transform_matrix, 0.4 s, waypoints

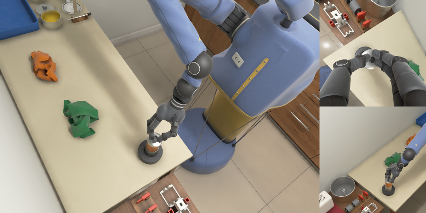R 676 45 189, 42 13 -90, 73 -64 24, 5, tips 0 -17 177, 15 6 177, -15 15 178. Base. Camera 1045 311 1113, -42 -34 -84, -81 57 17
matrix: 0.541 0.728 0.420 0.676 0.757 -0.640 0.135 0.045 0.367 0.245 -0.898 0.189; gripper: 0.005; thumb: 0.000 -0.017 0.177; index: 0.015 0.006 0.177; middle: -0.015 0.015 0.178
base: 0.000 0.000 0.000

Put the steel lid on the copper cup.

matrix: 0.542 0.729 0.419 0.676 0.757 -0.640 0.135 0.045 0.367 0.244 -0.898 0.192; gripper: 0.008; thumb: 0.000 -0.019 0.177; index: 0.015 0.008 0.177; middle: -0.015 0.016 0.179
